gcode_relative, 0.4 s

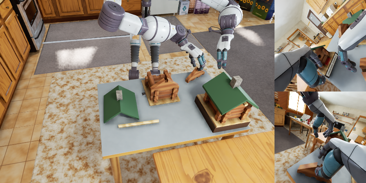R 474 337 100, 6 33 -94, 82 52 24, 36, tips 21 29 153, 30 86 155, 6 86 154. L 555 443 173, 31 14 -94, -89 38 -24, 36, tips 22 -30 153, 30 -86 154, 5 -86 154. Base. Camera 1473 -38 823, -72 -2 -69, -2 100 0

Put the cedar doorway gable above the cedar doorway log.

T1 G91 G1 X0.5 Y0.0 Z-36.4 A0.0 B0.0 C0.0 S36.1
T2 G91 G1 X0.0 Y0.0 Z0.0 A0.0 B0.0 C0.0 S35.9
